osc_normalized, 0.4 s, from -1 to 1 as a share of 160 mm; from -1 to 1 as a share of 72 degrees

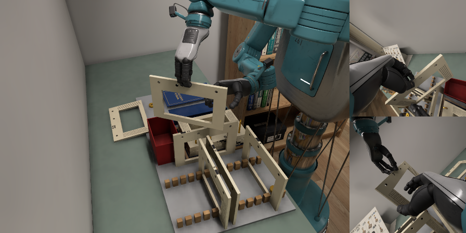R 475 119 267, 58 81 0, 81 -58 1, 45, tips 15 17 124, 24 77 125, 6 77 125. L 571 94 351, 0 0 -100, -58 -81 0, 3, tips 15 -38 124, 24 -55 125, 5 -56 124. Base. Camera 756 698 748, -18 -75 -64, -96 28 -5

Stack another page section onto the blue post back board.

[0.057, 0.074, -0.014, -0.007, 0.000, 0.000, 0.05, 0.000, 0.000, 0.000, 0.000, 0.000, 0.000, 0.000, 0.000, 0.000, 0.000, 0.000, 0.000, 0.000, 0.000, 0.000, 1.00, 0.000, 0.000, 0.000, 0.000, 0.000, 0.000, 0.000, 0.000, 0.000, 0.000, 0.000, 0.000]
